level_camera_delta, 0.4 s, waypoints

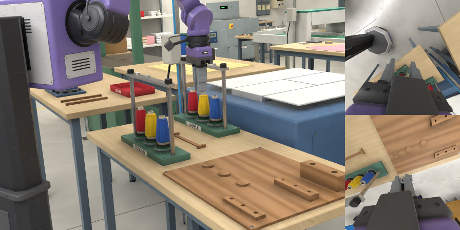R 69 262 1341, 1 100 -1, 32 -1 -95, 14. L -473 173 1760, 0 100 0, 36 0 93, 41. Base. Camera 534, -1 25 97, 100 6 0

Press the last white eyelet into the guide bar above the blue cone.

R408446646500489501486 L500500500500500500500 B500500500
